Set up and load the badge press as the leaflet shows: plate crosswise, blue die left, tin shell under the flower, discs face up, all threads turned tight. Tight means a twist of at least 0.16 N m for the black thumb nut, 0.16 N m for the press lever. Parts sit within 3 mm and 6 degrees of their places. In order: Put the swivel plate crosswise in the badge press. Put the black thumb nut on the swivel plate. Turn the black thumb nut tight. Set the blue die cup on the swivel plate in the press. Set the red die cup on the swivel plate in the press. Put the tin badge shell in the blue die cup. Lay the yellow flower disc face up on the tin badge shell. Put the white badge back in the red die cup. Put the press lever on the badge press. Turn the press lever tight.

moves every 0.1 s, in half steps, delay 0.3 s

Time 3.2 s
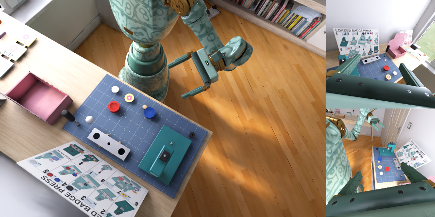C569 R426633416562549439451464421110e366669474 L521649331413537466463498593110e583691384

hold
B500503501
B499509504
B497517507
B496526510
B495534514
B495538516
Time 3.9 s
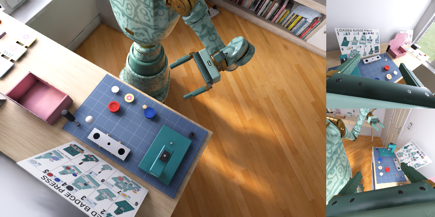C569 R428633414563549440452464420110e367669472 L524649330414537465462498592110e585691384

L502500500 B494541517
B494543517
R502498502 B494543517
B494541517
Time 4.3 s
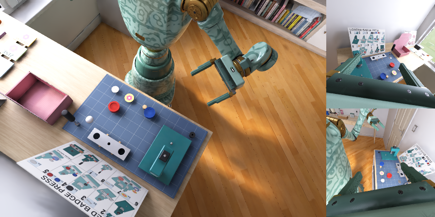C569 R443633405565549442455464419110e379669461 L541649325415537462458498591110e601691381

B495536515
B496529512
B497523509
B498514506
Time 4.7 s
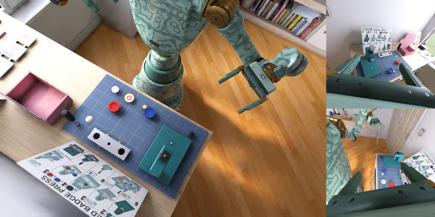C569 R466633392568549446460464416110e397669446 L569649318417537457453497588110e622691378

hold
hold
hold
hold
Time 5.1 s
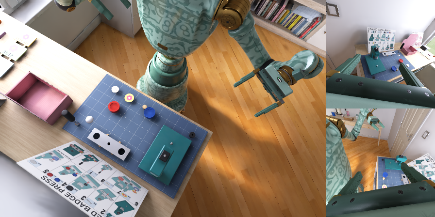C569 R475633387570549448462464415110e407669438 L580649316418537455451497587110e634691377

hold
hold
hold
hold
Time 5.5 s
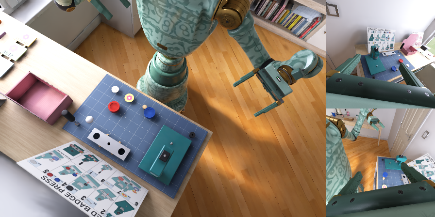C569 R474633387570549448462464415110e407669438 L579649316419537455451498587110e634691377

R500508500e491500511 L500508500e507502507
R500520498e481504522 L500522498e515510512
R498532500e477514521 L498534500e515522512
R498542500e480524518 L498542500e513532512
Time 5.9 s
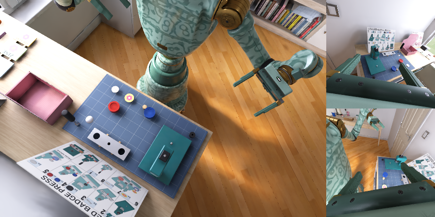C569 R474633388570549448462464415110e407669438 L579649316419537455451498587110e634691377

R500552498e481534520 L500552500e508538513
R500548500e484534514 L500548500500500500500e505538509
R500546502e487536508 L500546500e503540504
R500542500e488534501 L500540500e502538502
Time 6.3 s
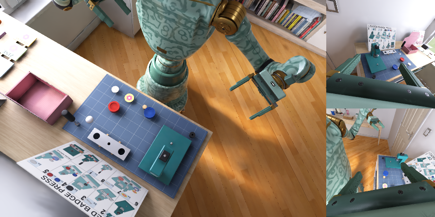C569 R474642387570549448462464415110e402672442 L579658316419537455451498587110e637696380

R500540500e488534499 L500540500e500538500
R500540500e488534499 L500540500e500538500
R500542500e488534501 L500542502e500538502
R500538502e488534499 L500540502e500538502
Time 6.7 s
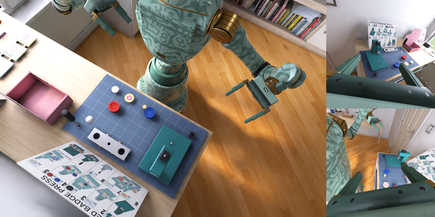C569 R474653387570549448461464415110e399680444 L579668316419537455451497587110e638705382

R500538502e488532497 L500538500e500538500
R500540500e488534497 L500540500e500538500
R502540502e488534497 L500540502e498540502
R502536504e488530497 L502536504e498538502
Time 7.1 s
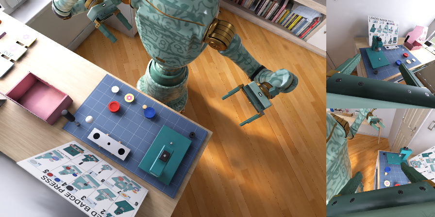C569 R474662387570549448461464415110e396687444 L579678316419537455451497587110e638713382

R502526504e487522492 L502526504e500530498
R503516504e489510495 L502514502e504518497
R502504502e494500501 Le504504500
hold
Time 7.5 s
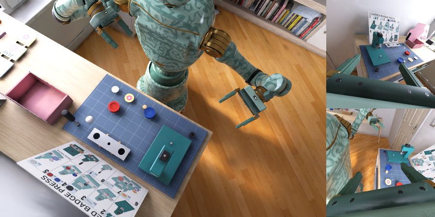C569 R474669387570549447461464415110e394694443 L579685316419537455451497587110e637722383

hold
R500502500
hold
L498500498
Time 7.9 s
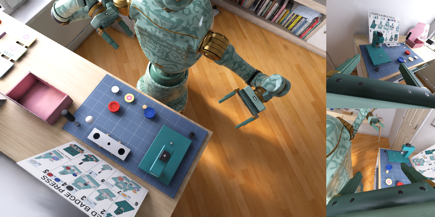C569 R474671388570549448461464415110e392695443 L579687316419537455451497587110e638724382

L495502493
L482506486498502502496
L462510479496506502500
L442514481496508502494
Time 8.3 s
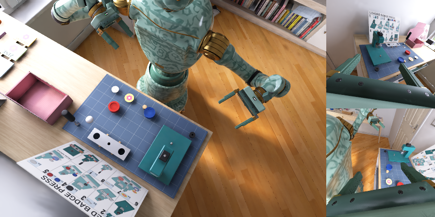C569 R474671388570549448461464415110e392695443 L579687316418537456451497587110e638724382

L419518488494512503500
L404520496491516505493
L399520500489516505500
L397520504489516505494
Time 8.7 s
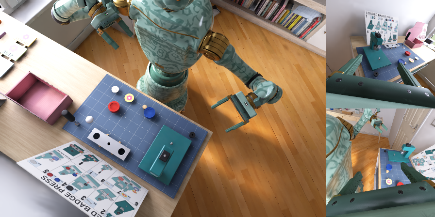C569 R474671388570549448461464415110e392695443 L568690311416535459456499590100e637724378

L395520505491518505500
L397520504491518505494e478500451
L397522504489516505500
L397522504492516503496
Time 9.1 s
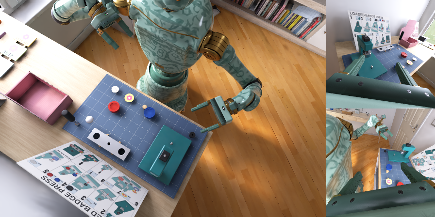C569 R474671388570549448461464415110e392695443 L548694311411530467466504594087e634725371

L399522504494518497500e460484431
L403522504495518489500e447484423
L405524503498516482500e431482417
L409526503501516474500e417484418
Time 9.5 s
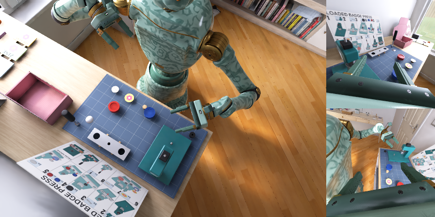C569 R474671388570549448461464415110e392695443 L525699312406526477479509597077e629722358

L411524503502518470500
L411524503504518468500
L411524503504516468500
L415526502502516468500
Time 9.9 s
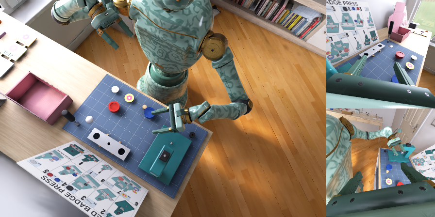C569 R474671387570549448461464415110e392695443 L502705312409541491496512599077e614719340

L418526496500518468500
L425530485502520470500
L441536471501522474500
L453544454499526476500
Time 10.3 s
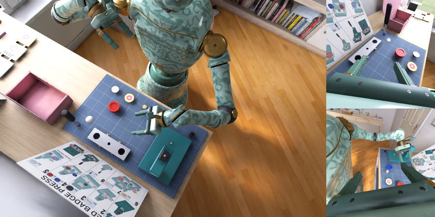C569 R474671387570549448461464415110e392695443 L482712312422562503511509599077e591713326

L465550437498528480500
L472550432498528482500
L477546437498526484500
L482538447497520488500
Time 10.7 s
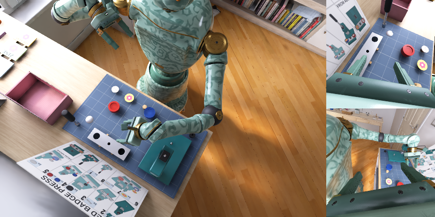C569 R474671387570549448461464415110e392695443 L470721303438576517531504595077e570703321

L490526467497512492500
L496512481498508496500
L499504492498504498500
hold
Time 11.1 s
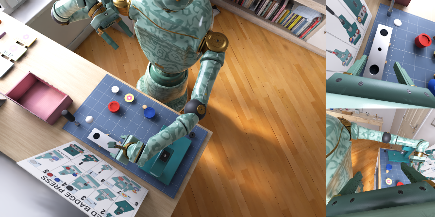C569 R474671387570549448461464415110e392695443 L466730290451583526547500588077e549693323

hold
hold
hold
hold
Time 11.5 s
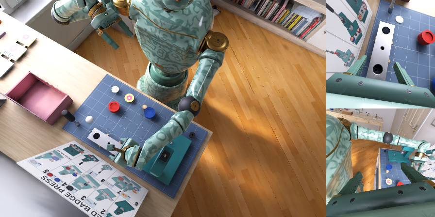C569 R474671387570549448461464415110e392695443 L466732288453584527550500587077e542690325

hold
hold
L502498500
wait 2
L498502504
L493506505
L489514509
L485520510500502500500
L487520508
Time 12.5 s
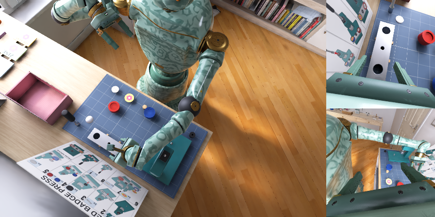C569 R474671387570549448461464415110e392696443 L466732288453584527550500587077e542690325

L491518505
L498514502
L500508502
hold
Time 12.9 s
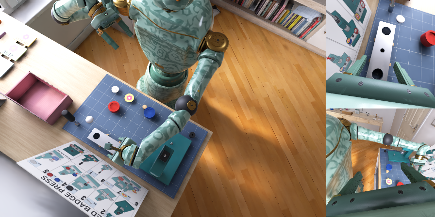C569 R474671387570549448461464415110e392695443 L462736290453584527550500586077e539692327

hold
hold
L500498500500500500460
L500498500500500500460
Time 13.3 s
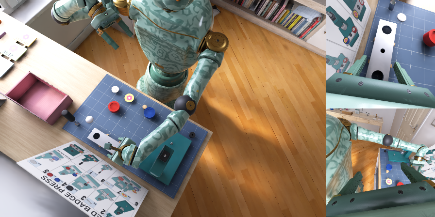C569 R474671388570549448461464415110e392695443 L462738290453584527551500586077e539693327

L500498500500500500460
L502500502500500500490
L502500502500500500490
L502500502500500500490
hold
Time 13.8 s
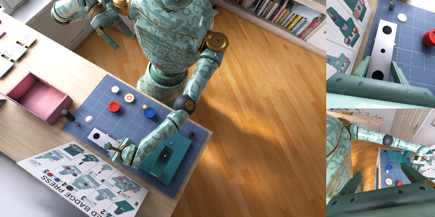C569 R474671388570549448461464415110e392696443 L462738290453584527551500586057e538692327

hold
hold
hold
L500494500
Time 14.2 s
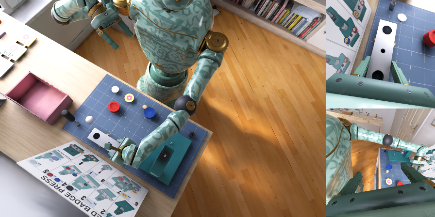C569 R474671387570549448461464415110e392696443 L462738290453584527550500586057e539693327

L502486502
L505468505
L513452510
L528442521
L544440534
L561444546e593516477
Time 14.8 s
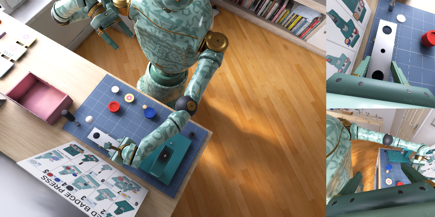C569 R474671387570549448461464415110e392696443 L462735290453584527550500586057e540692326

L574450557
L579454562
L581456564
L581458560
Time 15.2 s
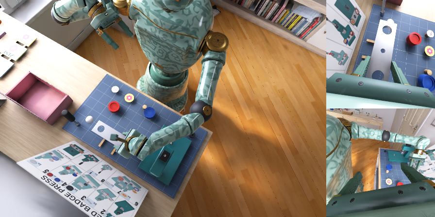C569 R474671387570549448461464415110e392696443 L469725296453584526550501587057e557693321

L582462554
L584474538
L588488519
L593502495500500500500
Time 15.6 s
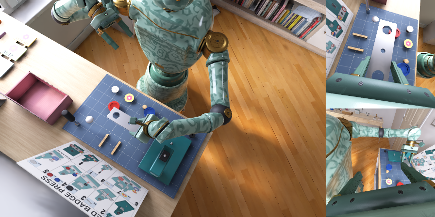C569 R474671387570549448461464415110e392696443 L488714311452584526550501587057e578695319

L597514478
L598520470
L597522465
L595524465
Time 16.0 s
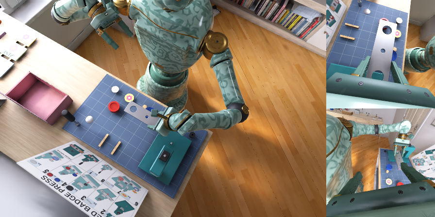C569 R474671387570549448461464415110e392696443 L508712315452584526550501587057e597694323

L588528468
L574532473
L553534480
L531530490500498500500
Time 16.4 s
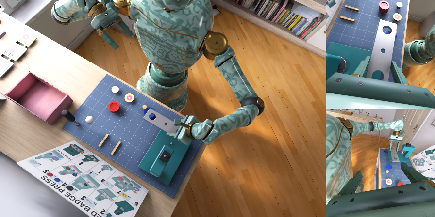C569 R474671387570549448461464415110e392696443 L529717308453584527550501587057e614693330

L515522496
L504510498
hold
L500498500
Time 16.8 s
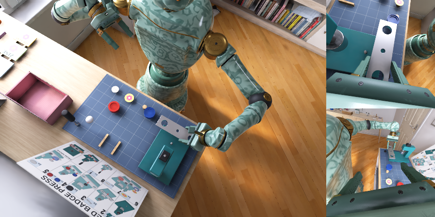C569 R474671387570549448461464415110e392695443 L541725304453584527550500587057e621693336

hold
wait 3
L497498496
L492498487
L483498474502502502500
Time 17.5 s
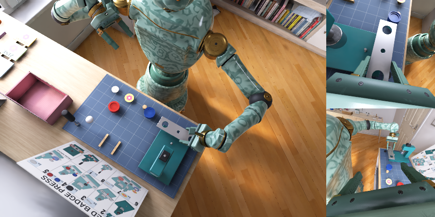C569 R474671387570549448461464415110e392695443 L542727303453584527549500587057e622693336

L476498463
L477500459502500502500
L480502463
L485504476
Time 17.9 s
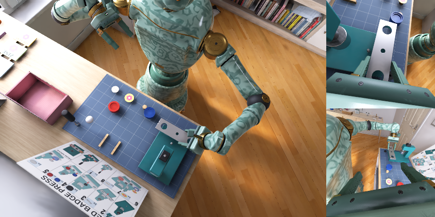C569 R474671388570549448461464415110e392695443 L540727300452584527550500587057e618694334

L492508487
L498512496
L500514500
L500514500
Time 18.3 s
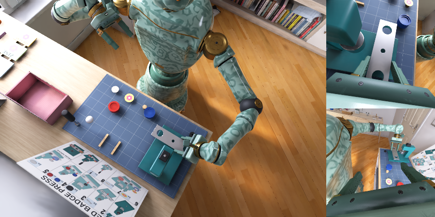C569 R474671387570549448461464415110e392695443 L535728292452583528550499586057e611695329

L500516500
L502518502
L502516502
L500510500
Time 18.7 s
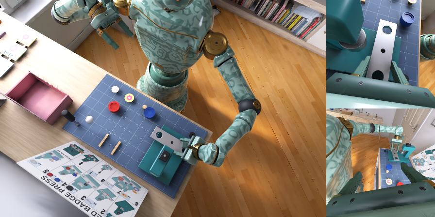C569 R474671387570549448461464415110e392695443 L535731291452583528550500587057e610696329

L500506500
hold
hold
hold
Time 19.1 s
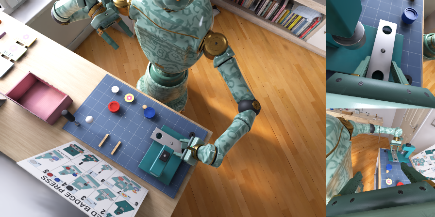C569 R474671387570549448461464415110e392695443 L535735291452583528550500587057e610698329

L500498502500500500513
hold
hold
hold
hold
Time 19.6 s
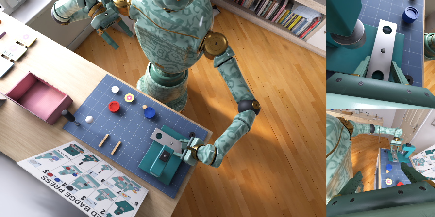C569 R474671387570549448461464415110e392695443 L535736291452583528550500587066e610698329

hold
L502494500
L506486499
L510468499
L516450502
L526434505
